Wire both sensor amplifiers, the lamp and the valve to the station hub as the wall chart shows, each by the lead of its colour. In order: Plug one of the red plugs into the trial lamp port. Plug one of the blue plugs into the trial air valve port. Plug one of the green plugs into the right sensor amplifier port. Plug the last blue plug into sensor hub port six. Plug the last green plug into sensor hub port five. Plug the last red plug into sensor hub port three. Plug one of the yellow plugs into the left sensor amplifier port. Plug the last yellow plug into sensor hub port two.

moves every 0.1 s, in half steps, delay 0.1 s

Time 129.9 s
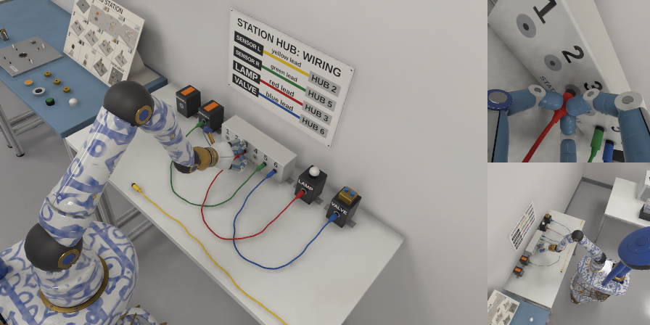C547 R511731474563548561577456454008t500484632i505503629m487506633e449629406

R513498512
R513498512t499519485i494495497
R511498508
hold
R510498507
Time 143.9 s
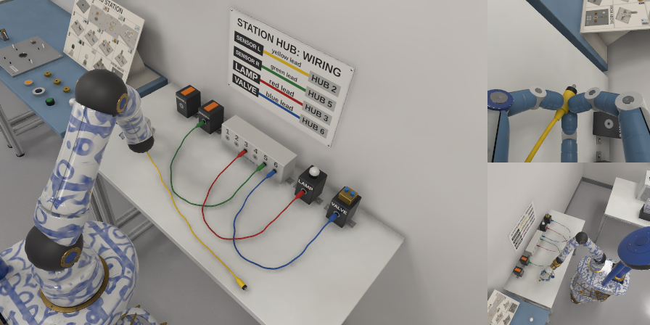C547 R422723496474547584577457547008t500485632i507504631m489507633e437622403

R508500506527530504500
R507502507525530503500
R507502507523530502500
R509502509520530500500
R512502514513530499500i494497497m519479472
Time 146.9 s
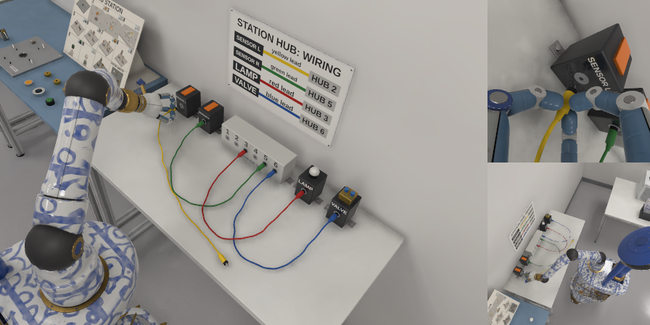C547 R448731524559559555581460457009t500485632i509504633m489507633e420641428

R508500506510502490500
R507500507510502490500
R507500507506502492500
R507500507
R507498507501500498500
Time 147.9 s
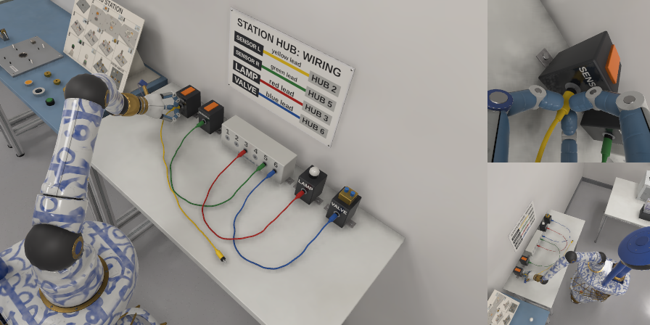C547 R451731527565549558576456452009t500485631i508504633m488507632e417645432

Rt499517486
R505498506501500498500t499517486
Rt499517486
hold
R507500505
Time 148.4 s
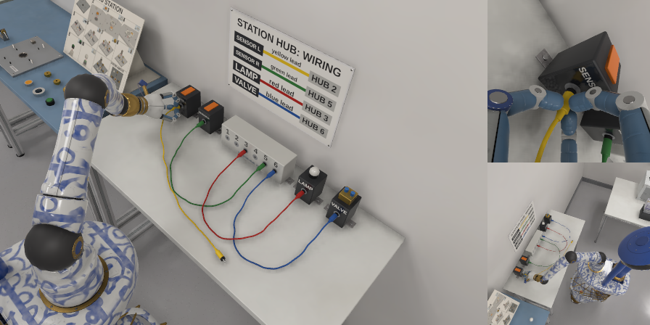C547 R451731527565549558576456452009t500485631i508504632m488507632e417645432

hold
hold
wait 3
R507500505501498498500t499518486i492495494m519481476
R507500505503496495500
R508502506506494495500
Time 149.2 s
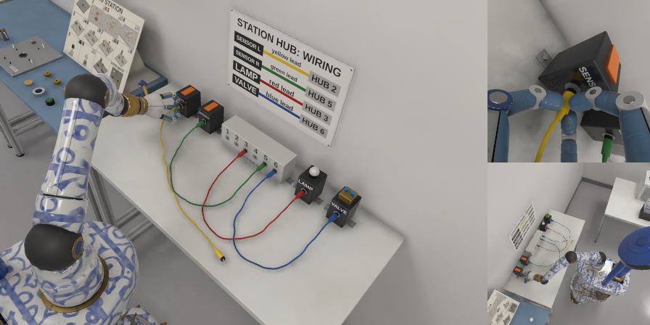C547 R452731527565548559576456452009t500485631i508504632m488507632e417645432

R510502507506494495500
R511502508505496496500
R513500512
R513500512501500498500
R515500510t499518486i494495496m520481477
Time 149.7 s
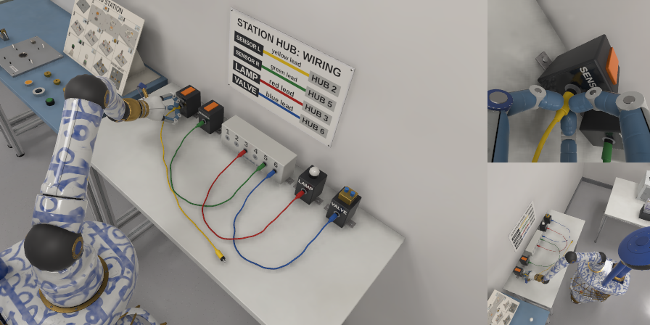C547 R452732528564544563576455454009t500485631i508504632m488506632e417646432

hold
hold
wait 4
R507500505
R503500502
R501500498
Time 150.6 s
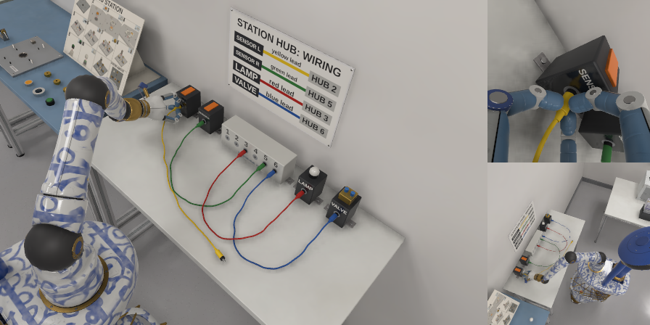C547 R453732528564544563576455454009t500485631i508504632m488507632e418646432

R498500496t499514490i496496498m518487483
Rt500505497i498499499m506494495
Rt500499500i500501500m499500500
Rt500498500i501501500
Rt500498500i502501500m497500500
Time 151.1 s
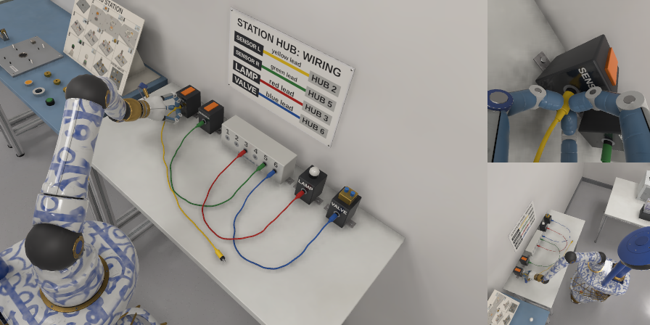C547 R453732528564543563576455453009t500485632i508504632m488507633e417646432

Rt500497500i503502500m497500500
Rt500497500i503502500m497501500
Rm497501499
Rt500500499
Rt500501500i504502500m499500500
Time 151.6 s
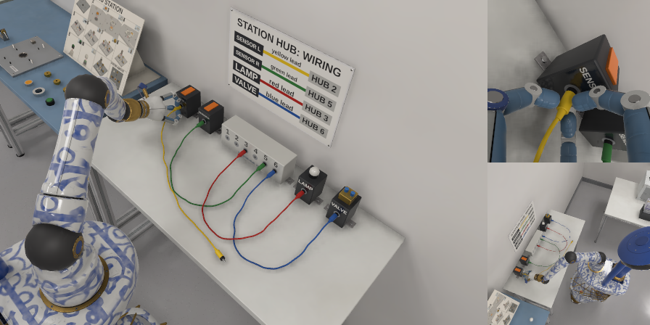C547 R452732528564543563576455453018t500480632i511507632m484509632e417646432

Ri504502500
Rt500501501
R501498498m501500500
R500496497
R496490495
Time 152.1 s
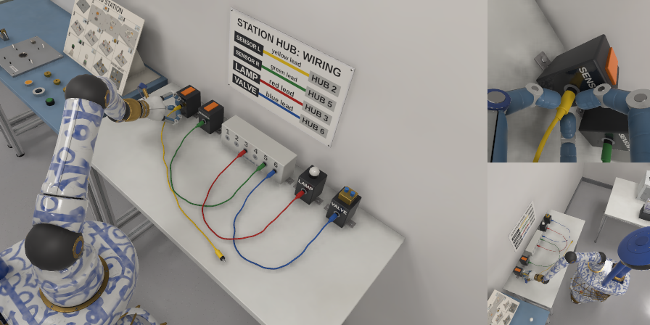C547 R452731528564543563576455453020t500482632i515509632m484509633e417646432

R488480489
R484470481499502502500t500497500i503502500m498502500
R483462466499504502500t500495500i505503500m496503500
R486460451496510502500
R496468433496518502500
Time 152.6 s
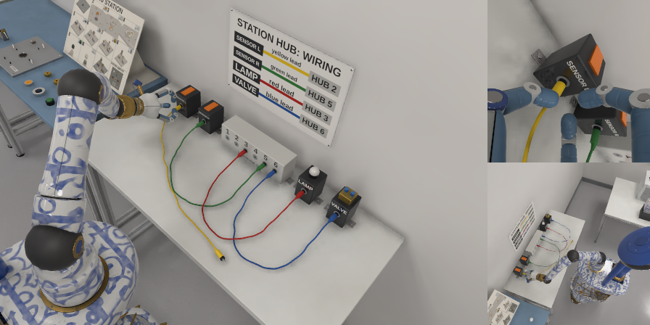C547 R449725522565544562576455452026t500479632i518510632m482511632e416640428

R509480418498526503500
R524494404498534503500
R534502397498538503500
R538506395498540503500
R540506396498542503500
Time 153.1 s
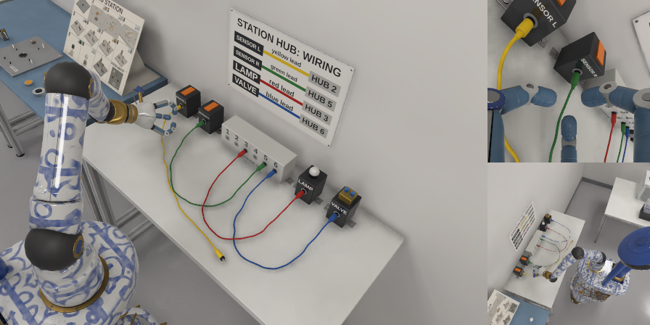C547 R454722498577547543563456435030t500477632i520512632m480512633e414630421

R540506396498542503500
R541506394497542505500
R541502394497542505500
R540502396498542506500
R540502396500542507500
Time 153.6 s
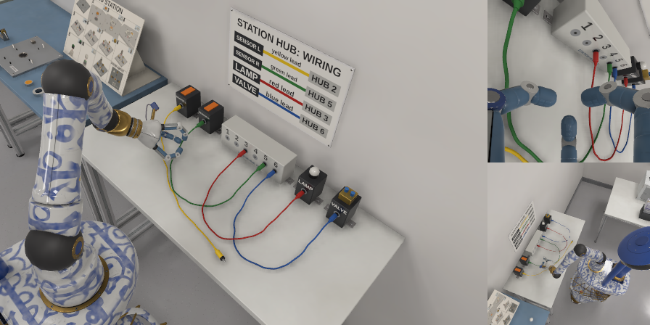C547 R465723470585551513538457418030t500477632i520512632m480512633e416625415

R540500396499542509500
R540500396499542509500
R540500396500540510500
R540502396500540510500
R539504397502540511500
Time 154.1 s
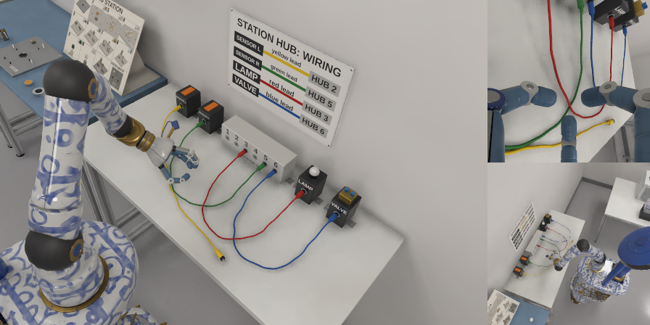C547 R475723442580557484511460409030t500477632i520512632m480512633e421620408

R538508402503538512500
R538510402506538516500
R537510404507536517500
R537512406508536516500
R537514406511534515500
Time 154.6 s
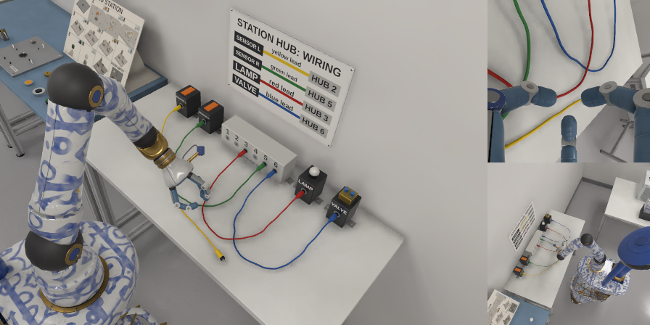C547 R484726416563568463485464408030t500477632i520512632m480512633e428616398

R537514406511534515500
R533516408511532515500
R533518416511530513500
R527520431509524509500
R520522448507516505500
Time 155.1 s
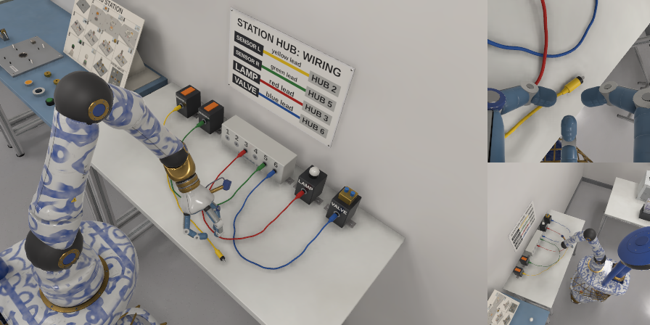C547 R492731392541579455462470412030t500477632i520512632m480512633e434613389

R512520469503508502500
R508516486502504501500
R505508496
R501502498
hold
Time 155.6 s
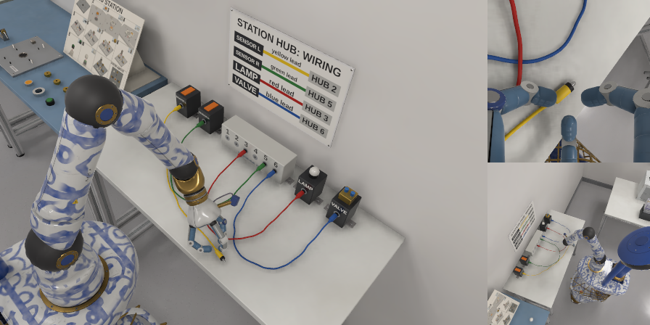C547 R495735387537581454458471414030t500477632i520512632m480512633e439615388

R500500500
hold
R501500498
R502500497
R506502495
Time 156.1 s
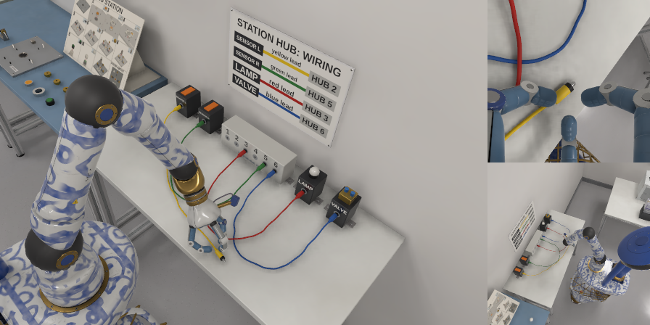C547 R495735386537581454458471414030t500477632i520512632m480512633e439615388

R507504493
R507504493
R506502492500502500500
R507502493
R507504493
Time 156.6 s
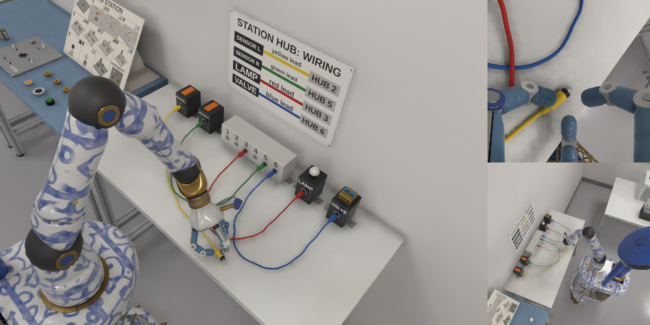C547 R497736384537581454457471415030t500477632i520512632m480512633e440615388

R506504492
R506504492499500502500
R506504492
R507504493500502500500
R506504495
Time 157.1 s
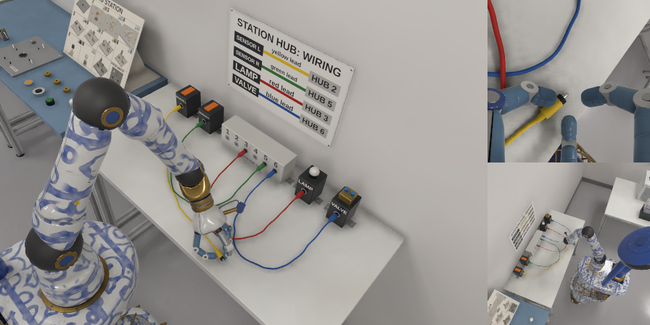C547 R498737383536581454457470415030t500477632i520512632m480512633e442616389

R505506496
R502508497
R501510498
R501508498
R500506500
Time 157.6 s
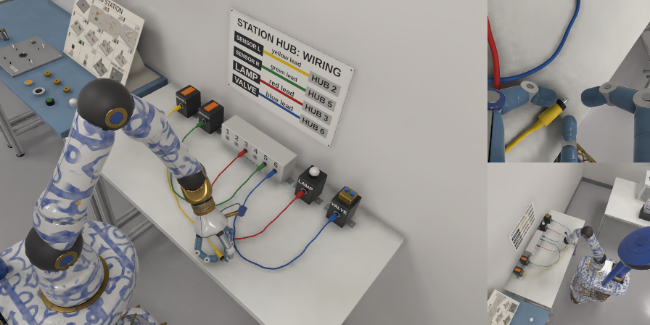C547 R499739382536581453456470415030t500477632i520512632m480512633e443617390

R500506500
R500506500
R500506500
R500506500
R500506500
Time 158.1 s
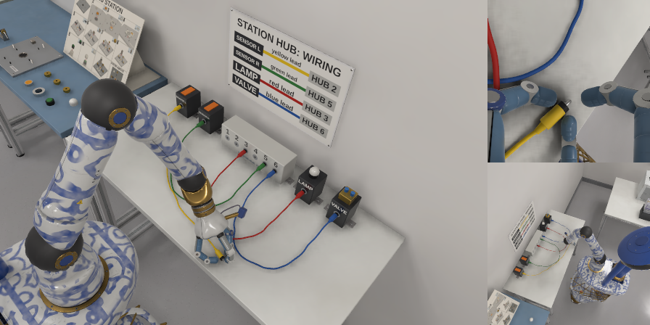C547 R499741382536581453456470415030t500477632i520512632m480512633e444618391

R500500500
Rt500500501m500499500
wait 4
R499500502
R494500508
R487500515
R486500517t500499500
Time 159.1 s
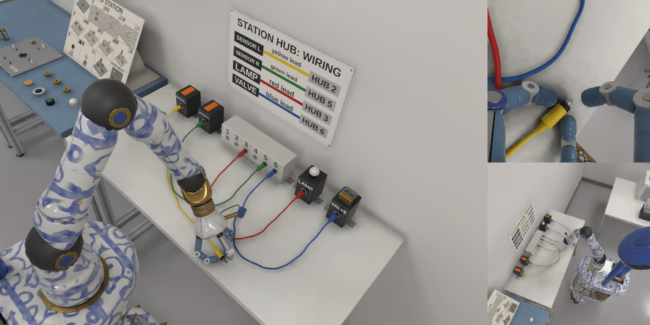C547 R499741382536581454456471415029t500478633i520512632m480511632e444618391

R491500513
R495500507
R498500503
hold
hold
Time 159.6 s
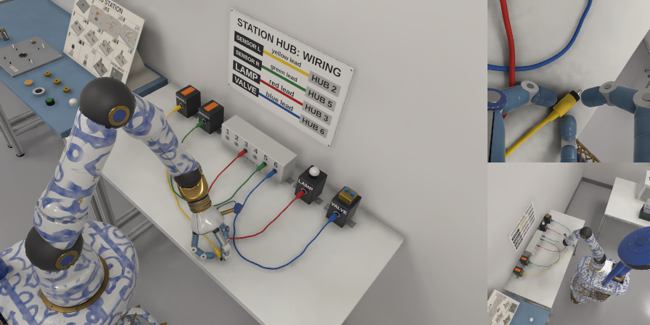C547 R497741385536581453456471415030t500477633i520512632m480511632e443618392

R500504500t500503500i498499500m502499500
R500506500t500505500i496498500m504498500
R500508500
Rt500504500i496498500m504497500
R500508497t500503500i496498500m504497500
Rt500503500i496498500
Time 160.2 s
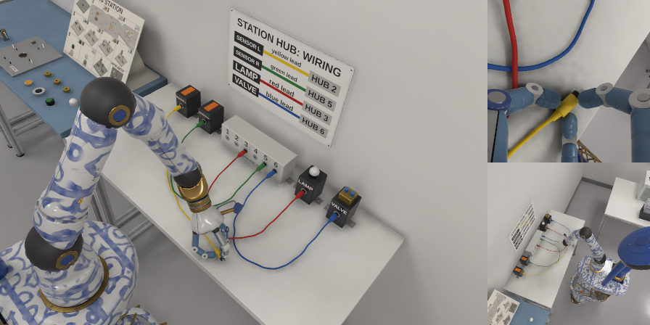C547 R497741386536581454456471415021t500482632i517510632m484510632e443618392

Rt500503500i496498500m503497500
Rt500504500i496497500m503497500
Rt500498500i496497500m499499500
Rt500502498i496497497m503497497
R501498498
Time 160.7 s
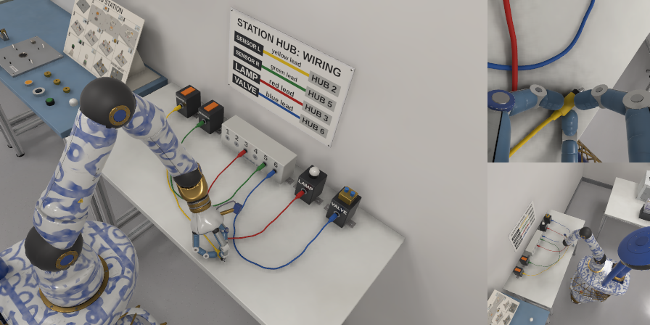C547 R496741385536581454456471415013t500485632i513507633m488508633e443618392

R501490498
R501484498i497499499m504497497
R500478500t500504498m505496497
R500472500t500505498m506495496
R500470500i498499500m506494496
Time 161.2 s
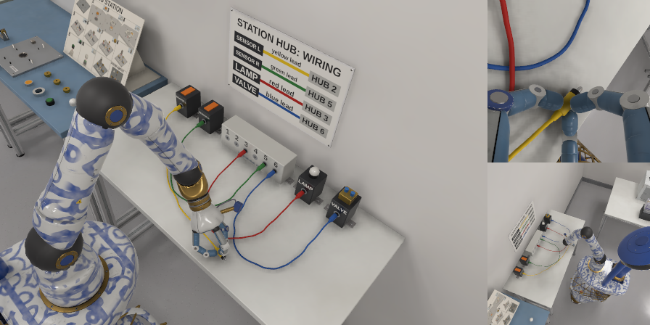C547 R497739385536581454456471415011t500485632i510505630m488508632e442617390

R500480500t500506497i497499499m507493495
Rt500506496i496499498m507493493
Rt500507496i496498498m508492493
Rt500507495m509491492
hold
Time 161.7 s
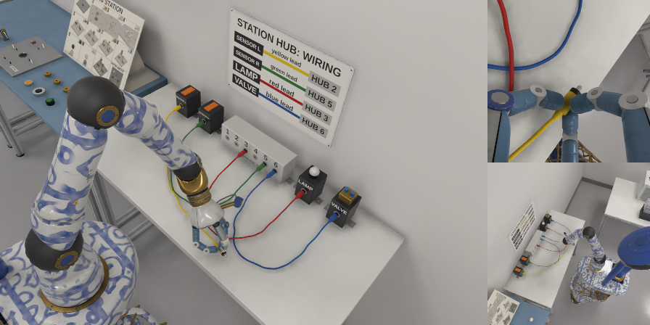C547 R497734385536581454456470415009t500485632i508505630m489508632e440615388

R499494502497500498500t500509494i496498498m510490490
R499490504493498495500
R500484514489492495500t500510493m511489489
R499482526485486494500
R499480539483480493500t500511492i496498498m512488487
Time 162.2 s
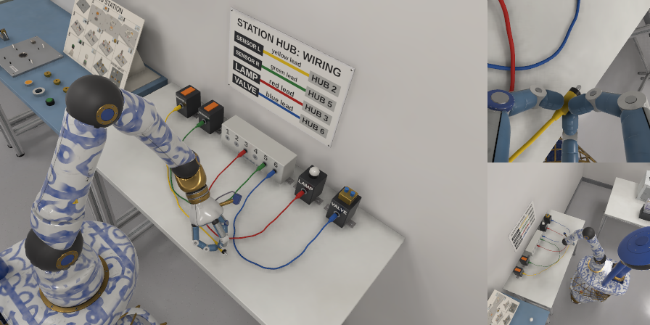C547 R497732386539578451458468415008t500485632i507504629m489508633e439615389

R500482549481474492500
R498484555481472492500t500512491i495497498m513486486
R497486556483470493500t500513491m514486485
R497484556484468491500
R497484556485466490500t500513490i495498499m514485484
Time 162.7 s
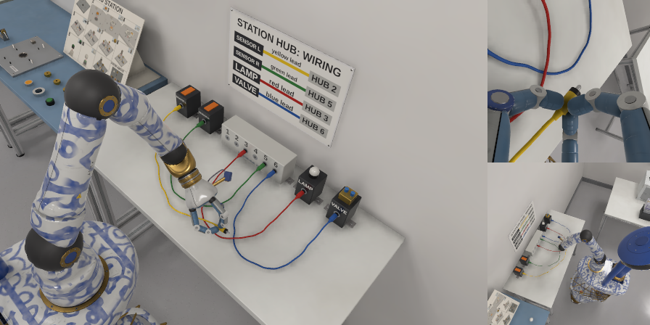C547 R497728399555567450475457414008t500485632i507504628m489508633e436617396

R498486558484468488500
R499488556485468490500i496498500m514485483
R498492558487466491500t500514488i495497499m515484482
R498494558487464493500t500515488
R497496559489464495500i496498500
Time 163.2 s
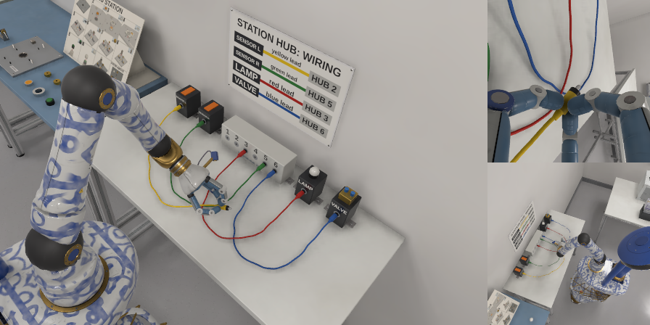C547 R497724414574555462496446416008t500485633i507504629m489508633e432619402

R497498562489464495500t500514488i497499501
R497500562491464496500t500515487m515483481
R497500562491464496500t500514488i498499501m515484482
R499500560491464496500t500516487i496498500m516483480
R497500562492462494500t500517485i494497498m518482477
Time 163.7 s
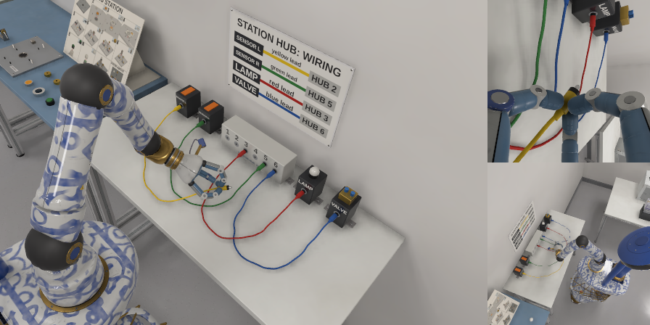C547 R497723431586549483520438424008t500485632i507504629m489508633e429621406

R499500563491462496500t499519483i492496497m520481474
R499502563492462497500
R499504563491464499500
R499504563491464499500t499518484i493496498m520480473
R498504565491462499500
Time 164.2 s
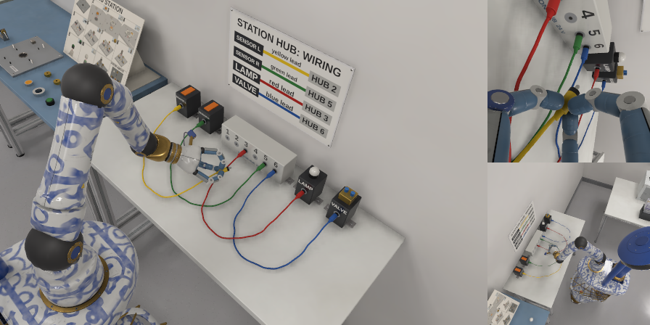C547 R496724449589546508541431440008t500486633i507504629m489508633e429623409

R499506563491462499500
R501506564490464500500t499518483i494497499
R502508563491466499500
R505512555492470497500
R510518549494476498500
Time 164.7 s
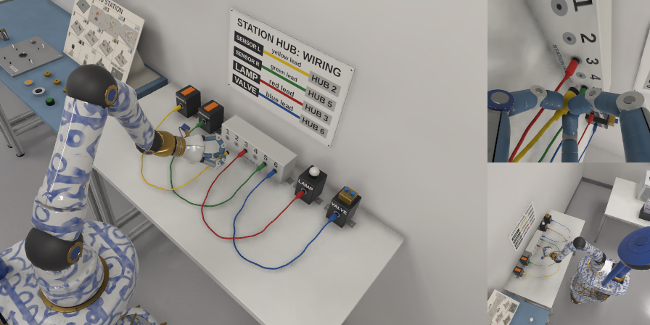C547 R496726467583546531556426462008t500485633i507504630m489508633e430625411

R513522537497484500500t499518483i495498500m519480473
R514520525
R511516515500496500500
R506512509t499517484i498499502m518480475
R504506505t499514487i500500502m514483481
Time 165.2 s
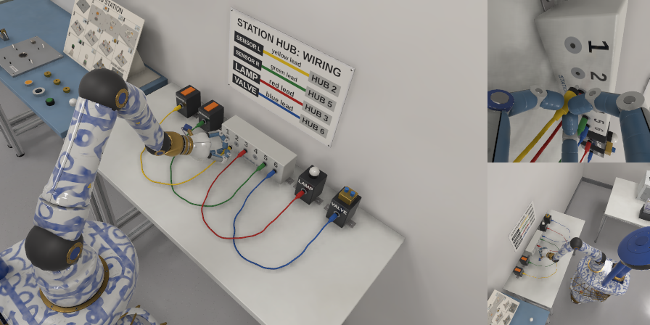C547 R499731476579547540559424472008t500485633i507504630m489508633e434630415

Rt499514487
R501500498t499515486m515482480
Rt499515486
hold
hold
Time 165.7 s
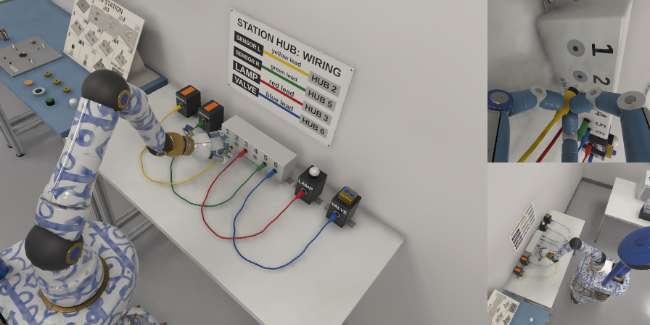C547 R499731477579547540559424472009t500485632i508505631m489508632e434631416

hold
R502498504499502502500
R504498505498502503500
R506500509497502505500
R507500510497504505500
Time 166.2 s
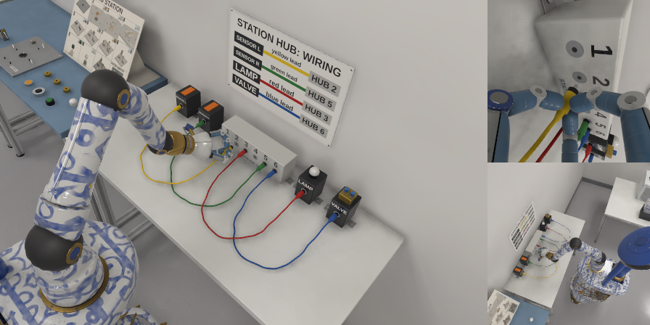C547 R499731477579548539560425472009t500485632i508505631m489508632e434630416

R507498510498504503500
R506498509
R507498507
R509500509502500497500
R509500509506500495500
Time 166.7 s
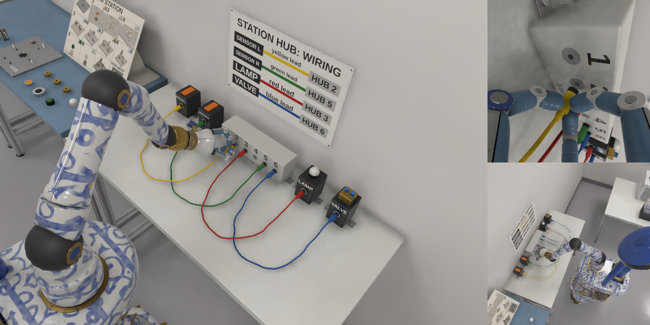C547 R501731479578550537561426472009t500485632i508505631m489508632e434631417

R507500507509500491500t499515487i497498499m516482479
R505500506509500491500t499517486i495497498m518481477
R505500506506500495500i492495496m519481475
Rt499518485i491495495
Rt499518486m519481476
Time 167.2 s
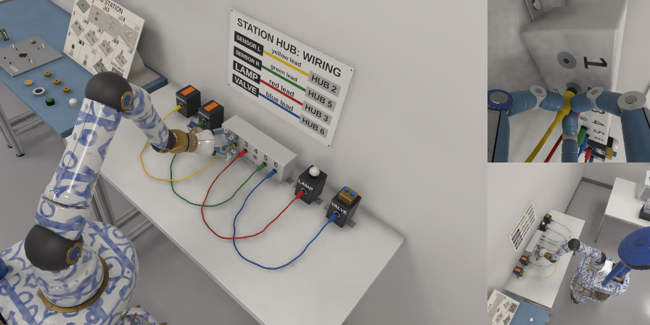C547 R502731481581544539557424468009t500486631i509505632m489508632e435634419

Rt499518486
hold
R507498505501498498500
R507500505502496497500
R508500506502494497500
R510500507501492496500
